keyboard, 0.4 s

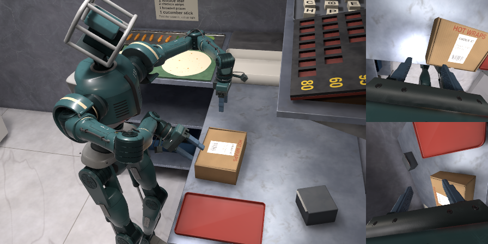R -18 1051 1127, 77 60 -22, -57 80 17, 70. L 111 1050 1424, -4 100 -9, -28 -10 -95, 70. Base. Camera 2128, -4 62 78, 100 6 0

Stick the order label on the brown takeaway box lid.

esc
